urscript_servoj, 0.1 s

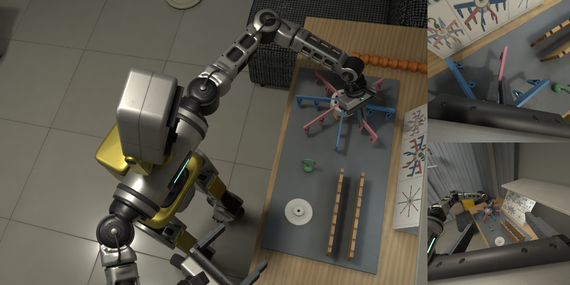R joints 71 49 -18 115 -64 74 -12, 374 -117 512, 23 93 -29, 97 -21 10, 110. L joints 80 85 -94 87 -76 54 -33, 452 483 110, 38 -21 -90, -49 -87 0, 5. Torso joints 464. Base. Camera 543 -226 1443, -33 28 -90, 85 50 -16
servoj([1.2347, 0.8551, -0.3162, 2.0023, -1.1219, 1.2902, -0.2110]) # right
rq_move(0) # right
servoj([1.3941, 1.4884, -1.6402, 1.5262, -1.3328, 0.9346, -0.5782]) # left
rq_move(244) # left
set_torso([0.464])
set_base([0.000, 0.000, 0.0000])

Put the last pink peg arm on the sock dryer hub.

servoj([1.3823, 1.4838, -1.6455, 1.5211, -1.3295, 0.9184, -0.5840]) # left
rq_move(255) # left
set_base([0.000, 0.000, -0.0001])
